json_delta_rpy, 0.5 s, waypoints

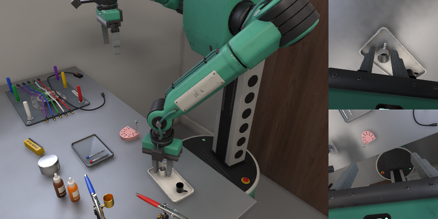R 572 81 330, 0 0 -100, 0 -100 0, 110. L 545 408 21, 0 0 -100, -67 74 0, 33. Camera 813 944 620, -39 -75 -53, -89 46 0

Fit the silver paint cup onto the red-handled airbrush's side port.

{"right": {"position": {"x": 0.2, "y": 0.1, "z": -0.2}, "rotation": {"roll": 0.1, "pitch": 0.0, "yaw": 0.0}}, "left": {"position": {"x": 0.0, "y": -0.5, "z": 0.4}, "grip": 0.00}}
